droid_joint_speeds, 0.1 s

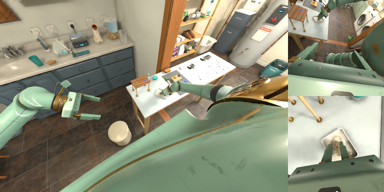R joints 17 49 -45 60 -108 27 -34, 443 -455 33, 52 13 -84, 25 -97 0, 24. L joints 54 37 -64 97 -93 80 -73, 381 39 330, -29 -76 -58, -95 19 24, 110. Torso joints 532. Camera 81 -38 739, 48 -30 -82, -52 -85 0

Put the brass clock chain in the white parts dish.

[-0.19, 0.32, 0.01, 0.53, -0.31, -0.01, 0.55, 0.75, 0.00, 0.00, 0.00, 0.02, 0.00, -0.01, 0.01, 0.00, 0.000]
